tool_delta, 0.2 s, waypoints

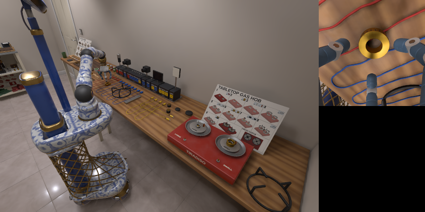R -549 662 1493, 0 100 1, 98 0 -21, 71, tips 0 -44 146, 37 22 147, -38 22 147. Base. Camera 731, 1 56 83, 100 -1 0

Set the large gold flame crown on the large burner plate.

R499504521500500500501t500500500i500500500m500500500 B500500500
